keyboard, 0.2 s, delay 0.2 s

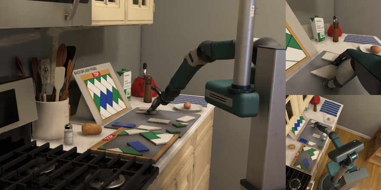R 48 517 2085, -64 75 16, 25 0 97, 39, tips 15 10 125, 15 83 125, 6 43 75. Base. Camera 540, 1 20 98, 100 -3 0

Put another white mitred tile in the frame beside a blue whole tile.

> x7 thumb 0 2 0 index 0 -3 0
